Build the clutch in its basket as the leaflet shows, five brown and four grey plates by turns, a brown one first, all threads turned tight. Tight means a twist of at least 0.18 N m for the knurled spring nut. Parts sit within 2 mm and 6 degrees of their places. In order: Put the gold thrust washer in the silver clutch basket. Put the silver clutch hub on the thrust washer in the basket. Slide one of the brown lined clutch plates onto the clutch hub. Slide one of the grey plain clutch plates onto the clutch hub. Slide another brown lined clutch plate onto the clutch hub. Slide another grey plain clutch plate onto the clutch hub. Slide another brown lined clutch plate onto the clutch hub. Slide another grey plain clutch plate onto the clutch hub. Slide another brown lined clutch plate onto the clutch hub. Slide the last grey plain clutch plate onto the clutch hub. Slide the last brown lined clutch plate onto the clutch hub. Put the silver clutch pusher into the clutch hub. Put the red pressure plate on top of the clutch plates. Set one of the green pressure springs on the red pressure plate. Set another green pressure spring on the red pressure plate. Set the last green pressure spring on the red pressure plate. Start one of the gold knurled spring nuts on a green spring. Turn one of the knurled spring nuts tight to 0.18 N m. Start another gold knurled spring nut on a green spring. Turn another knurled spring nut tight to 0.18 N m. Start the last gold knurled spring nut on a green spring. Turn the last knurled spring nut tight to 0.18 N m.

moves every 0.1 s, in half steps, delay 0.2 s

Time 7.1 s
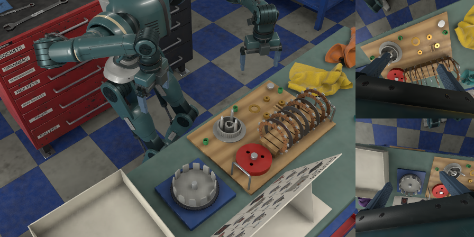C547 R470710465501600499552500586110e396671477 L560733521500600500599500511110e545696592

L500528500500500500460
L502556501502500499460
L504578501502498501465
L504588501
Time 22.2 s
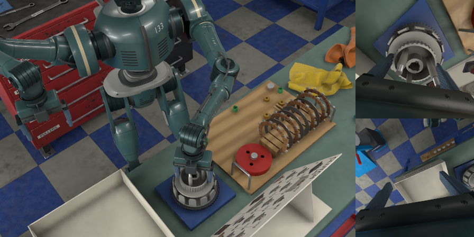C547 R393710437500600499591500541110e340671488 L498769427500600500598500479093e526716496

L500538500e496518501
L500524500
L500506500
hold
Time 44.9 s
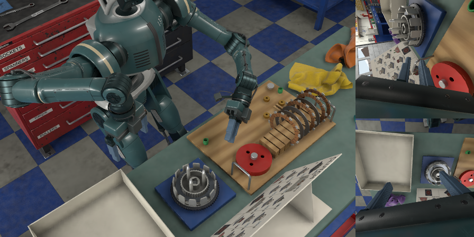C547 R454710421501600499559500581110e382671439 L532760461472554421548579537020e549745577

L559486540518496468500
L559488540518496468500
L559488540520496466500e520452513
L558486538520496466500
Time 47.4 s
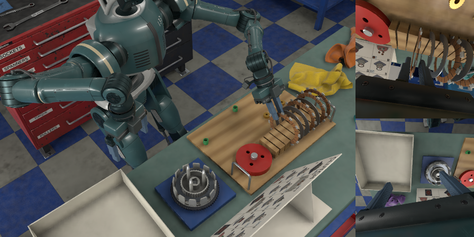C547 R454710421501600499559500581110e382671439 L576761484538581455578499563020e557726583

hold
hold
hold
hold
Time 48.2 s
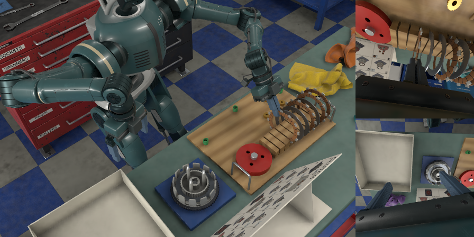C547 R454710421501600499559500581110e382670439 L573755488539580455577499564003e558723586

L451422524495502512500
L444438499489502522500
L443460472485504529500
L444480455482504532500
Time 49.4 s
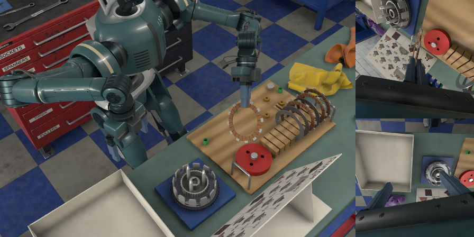C547 R454710421501600499559500581110e382671439 L539735471489570429564559549003e556727577

L444514447480504534500
L443516445482504532500
L443520445482504532500
L442522445480504534500e463550473
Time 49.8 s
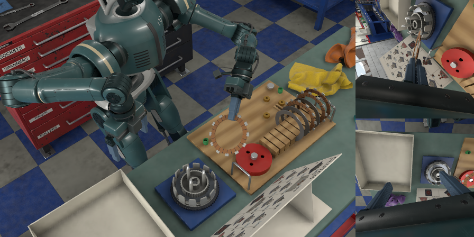C547 R454710421501600499559500581110e382671439 L527738459471555421548579538003e551737570

L442526445480504534500
L442528445482504532500
L439530444482504532500
L442528445482504532500
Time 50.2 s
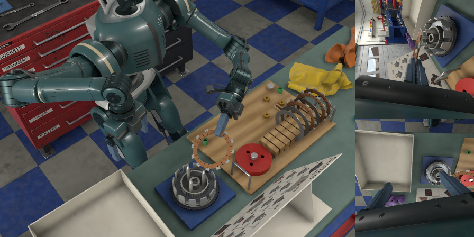C547 R454710421501600499559500581110e382670439 L515744447457534416527593524003e542749563

L453536457487504526500
L467540470491502519500
L483528484494502510500
L495510495
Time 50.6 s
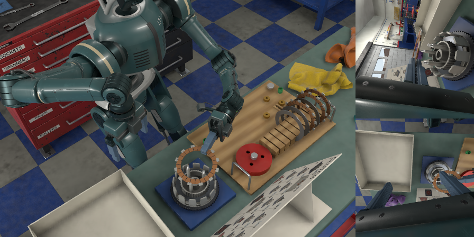C547 R454710421501600499559500581110e382670439 L504751437450516415509599514003e529759557

L500500500500500500500
hold
L500504500
L500526500
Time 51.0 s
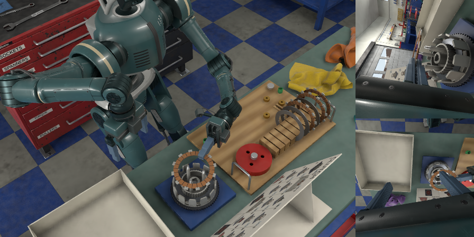C547 R454710421501600499559500581110e382670439 L504753437450515415508599513003e528760556

L500548500
L500554500
L501550502
L500544500
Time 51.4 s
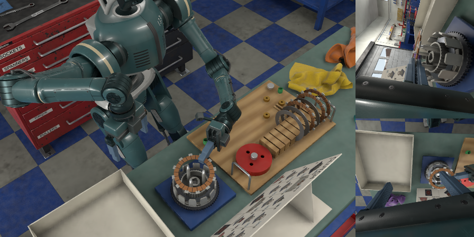C547 R454710421501600499559500581110e382670439 L504761437449515415508599513003e524763557

L500540500500500500510
L500524500500500500506
hold
L500500500
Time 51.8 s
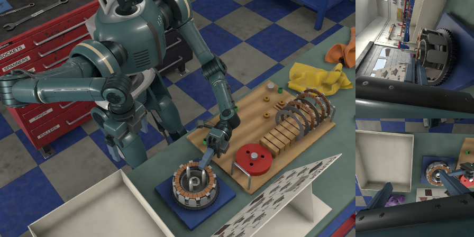C547 R454710421501600499559500581110e382670439 L503769437449515415508599513007e521765557

L501500502
L509500516
L519500530e519506530
L525502539e521506538
L525504537e518506536
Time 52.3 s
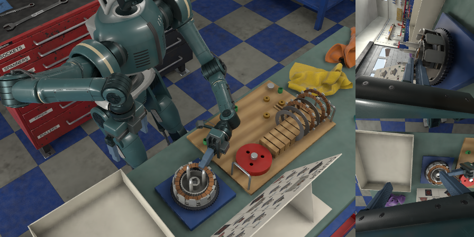C547 R454710421501600499559500581110e382670439 L504769439449515415508599513007e522766560

L517506524
L505500509
hold
hold
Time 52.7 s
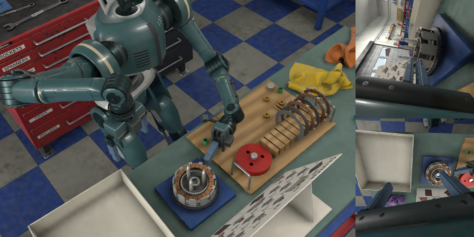C547 R454710421501600499559500581110e382671439 L508769445449515415508599513007e525767565

L499490496509500495500
L495480491518500489500
L492472486523500485500
L489476482523500485500
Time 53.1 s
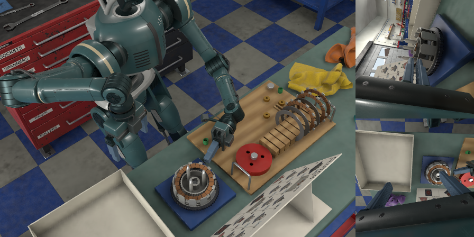C547 R454710421501600499559500581110e382671439 L508767444450522416511598519007e529763564

L485492477516500489500
L484512473
L489528482
L496528495
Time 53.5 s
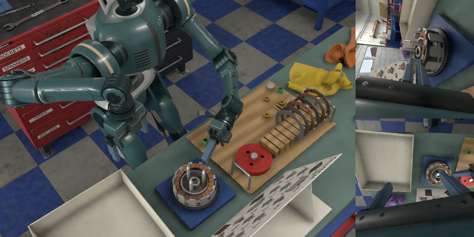C547 R454710421501600499559500581110e382671439 L506765440452535419518594530007e532756557

L504496507
L508456514
L511436518
L511440516
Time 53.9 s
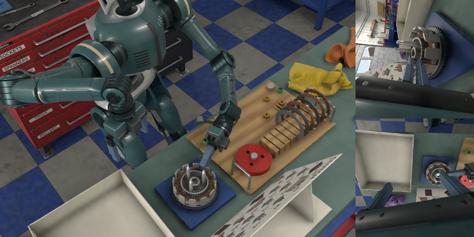C547 R454710421501600499559500581110e382671439 L505764440452535419518594530007e532756558

L506462509
hold
hold
hold
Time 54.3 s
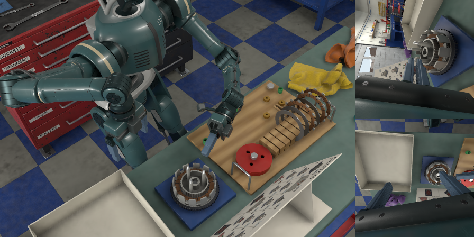C547 R454710421501600499559500581110e382671439 L507756442452535419518594530007e536754559

L518488512504500493513
L538478525510500485500
L558480538515500477500
L570492545517502471500
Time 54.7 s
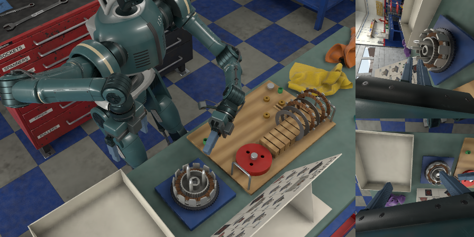C547 R454710421501600499559500581110e382671439 L511753444454540421523592533020e539750560

L576498550520502468500e545446529
L576498550520502468500
L576498550521500469500
L575498548519500470500
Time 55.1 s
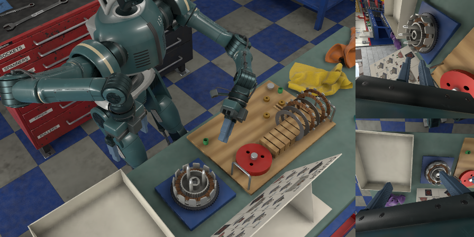C547 R454710421501600499559500581110e382671439 L526752455465560428543579545020e548740566

L575498548518502468500
L575498548520502468500
L576500550520500468500
L576498550521500469500
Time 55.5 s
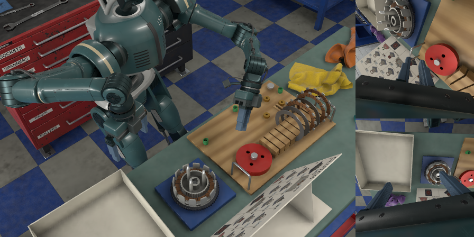C547 R454710421501600499559500581110e382671439 L545751467483578439561557555020e553731571

L576498550521500469500e516458521
L575498548520502468500
L575498548520502468500
L576498550518500468500
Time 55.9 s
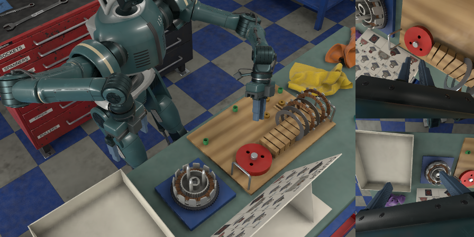C547 R454710421501600499559500581110e382671439 L561751477502588452572532561020e557723575

L576498550518500468500
L573500546519500470500
L560512537516500475500
L543524528512500482500
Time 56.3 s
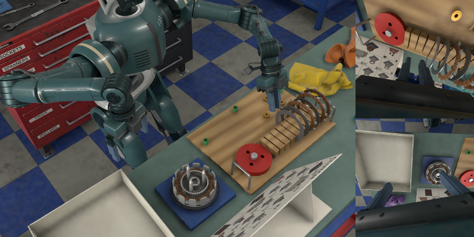C547 R454710421501600499559500581110e382671439 L575750487519591463576510564020e558718579

L523520515508500490500
L507508504
hold
hold
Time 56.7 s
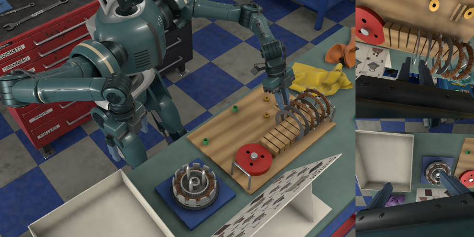C547 R454710421501600499559500581110e382671439 L581754490527591468577499564020e558718581

hold
L505516495
L510532491
L511540489
L511534487e497506490
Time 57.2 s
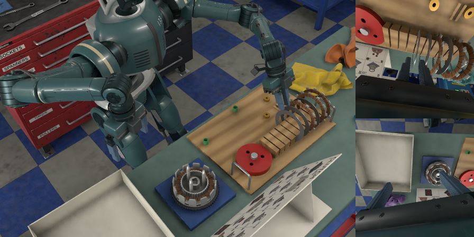C547 R454710421501600499559500581110e382671439 L581756490527591468577499564020e558720580

L506520492
hold
hold
L500500500500500500480
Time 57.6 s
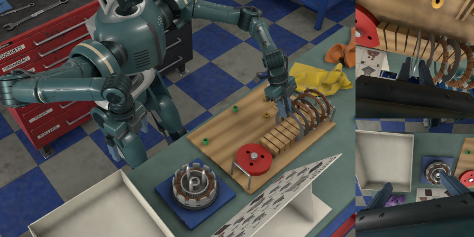C547 R454710421501600499559500581110e382670439 L583762488527591468577499564020e558720579

hold
hold
hold
hold
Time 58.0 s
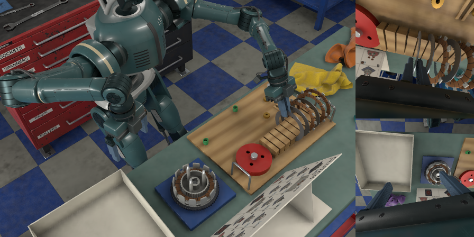C547 R454710421501600499559500581110e382670439 L583762488527591468577499564002e558720579

hold
L490472515
L475442532
L466420542
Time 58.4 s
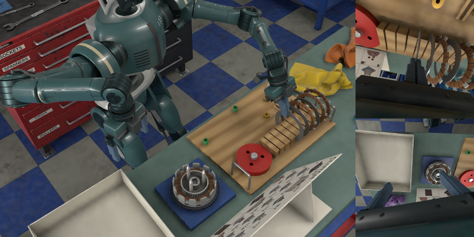C547 R454711421501600499559500581110e382670439 L582760489527591468577499564002e558720580

L460414542499500502500
L451418526494500508500
L442428501488500518500
L439448473484502525500
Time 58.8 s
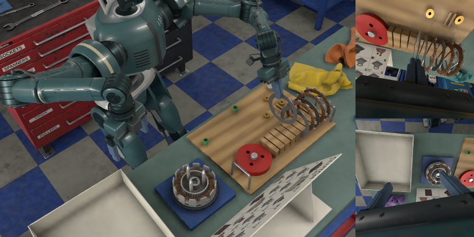C547 R454710421501600499559500581110e382670439 L574743496525591466577503564002e559714587

L438468455479502529500e498504478
L440480446477500531500e497508474
L440480446479500531500
L440482446479502531500
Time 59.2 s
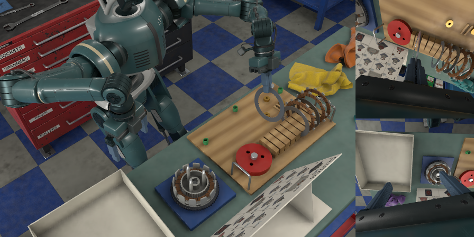C547 R454710421501600499559500581110e382671439 L561735488507588453574527561002e559714583

L439486444477502531500
L441492444477500531500
L440498446479500531500
L437504445479500531500
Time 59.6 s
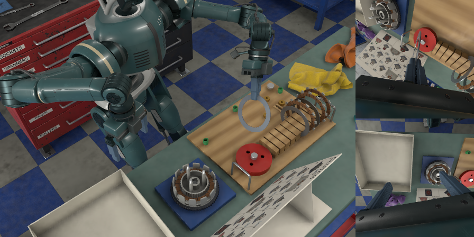C547 R454710421501600499559500581110e382670439 L548732476487579440565552555002e558720577

L437510445477500531500
L439516444477502531500e482548480
L439522444477502529500
L437528445477500529500
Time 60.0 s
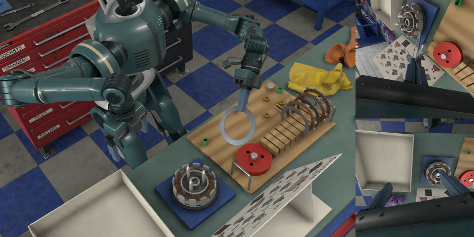C547 R454710421501600499559500581110e382670439 L535734464471563429551574544002e554729572

L437534443477500531500
L437538443479500531500
L434542441479500531500
L432542442479500531500
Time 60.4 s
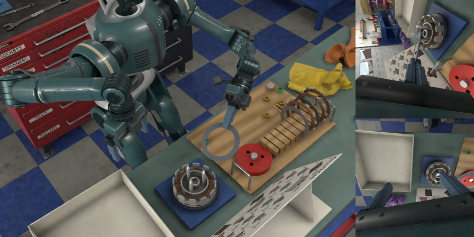C547 R454710421501600499559500581110e382670439 L521741452458543420533589531002e547743566

L433542444479502531500
L443538449480500526500
L453532459483500521500
L473516476491500513500
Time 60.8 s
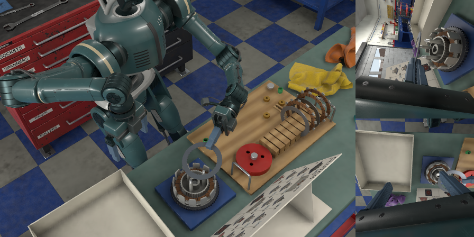C547 R454710421501600499559500581110e382670439 L507750440451521415513598517002e533756559

L490506492
hold
hold
L500524500
L500548500e488516508
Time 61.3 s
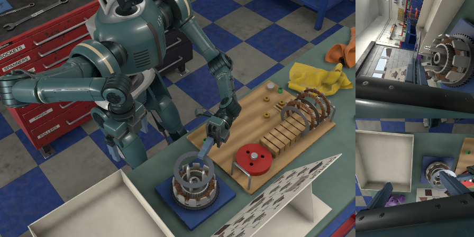C547 R454710421501600499559500581110e382670439 L504753437450515415507599513002e528760556

L501558502
L501550502
L498544501
L500538500500500500510
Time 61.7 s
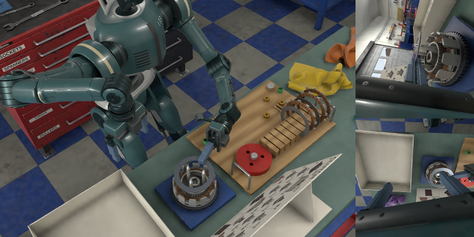C547 R454710421501600499559500581110e382671439 L504762437450515415507599513002e525763558

L500526500500500500507
hold
hold
L501500502
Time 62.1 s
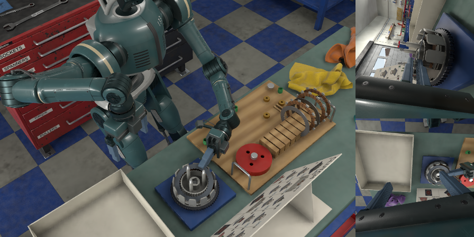C547 R454710421501600499559500581110e382671439 L503769437450515415508599513007e522765558

L509500516
L519500530
L525502539
L525504539
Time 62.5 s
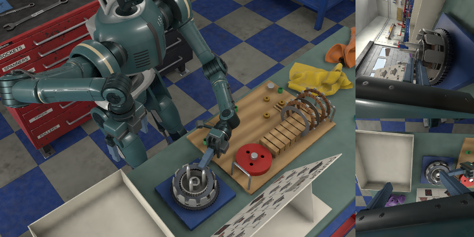C547 R454710421501600499559500581110e382671439 L504769439450515415507599513007e523766560

L518506526
hold
hold
hold
